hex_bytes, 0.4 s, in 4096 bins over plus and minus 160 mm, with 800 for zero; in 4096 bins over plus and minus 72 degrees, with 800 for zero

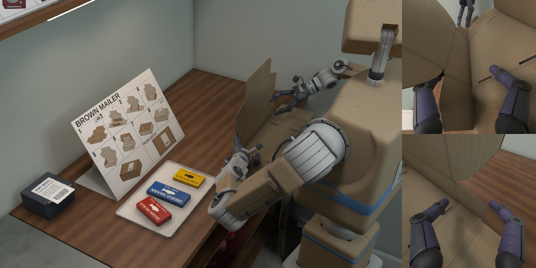R 305 1000 1591, -87 48 -10, -13 -3 99, 79, tips 0 -48 146, 0 48 146. L 177 1013 1338, 29 27 92, 65 65 -40, 80, tips 0 48 144, 0 -48 146. Base. Camera 1058, 0 58 81, 100 0 0

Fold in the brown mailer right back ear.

7C450A7249378118905E580080080080080080080580280280080080032E800800800800800800800800800
